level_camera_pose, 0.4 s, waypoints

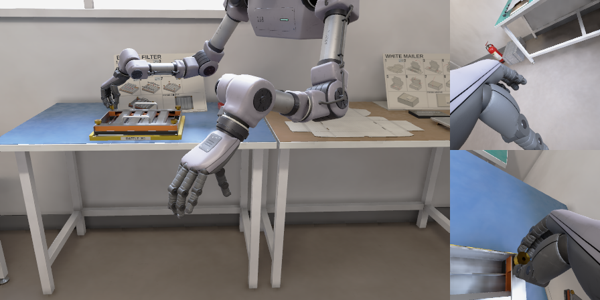R -487 369 1565, 0 100 -1, -92 0 38, 18, tips 15 29 124, 22 62 125, 5 62 125, -12 56 122, -30 56 109. L -44 339 651, 0 100 0, 84 0 54, 96, tips 15 12 123, 26 -105 124, 5 -106 125, -16 -106 122, -40 -102 103. Base. Camera 1225, 0 34 94, 100 -1 0
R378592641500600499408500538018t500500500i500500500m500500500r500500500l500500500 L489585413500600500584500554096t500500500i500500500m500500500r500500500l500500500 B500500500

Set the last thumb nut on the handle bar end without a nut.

R378592641500600500408500538020t500499500i500501500m500501500r500502500l500502500
